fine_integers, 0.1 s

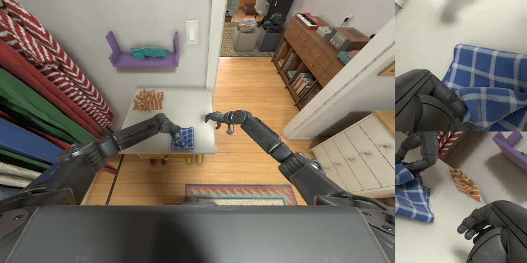R 570 -81 907, 14 22 -97, 52 82 26, 57, tips 13 5 104, 17 74 105, 4 74 105, -10 74 102, -23 76 92. L 509 129 859, -25 11 -96, -87 40 27, 0, tips 13 -29 105, 18 -42 105, 3 -40 106, -10 -44 102, -24 -45 92. Base. Head 0 57. Camera 124 1 1529, 54 0 -84, 0 -100 0
57019,-8094,90704,8460,29238,3837,5650,1267,467,10436,1748,7363,10539,358,7392,10516,-1035,7400,10243,-2287,7550,9153,50914,12893,85903,16000,-25057,-3465,0,1305,-2904,10516,1757,-4190,10532,340,-3987,10594,-1035,-4443,10230,-2354,-4495,9219,0,0,0,11,9998

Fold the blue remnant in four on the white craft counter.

57017,-8109,90704,8459,29238,3830,5628,1266,393,10387,1730,7361,10526,361,7396,10512,-1032,7403,10239,-2276,7555,9171,51039,12873,85825,15910,-25093,-3483,0,1305,-3604,10416,1752,-3769,10390,354,-3788,10520,-1035,-3943,10230,-2347,-4075,9213,-6,14,1,13,9992
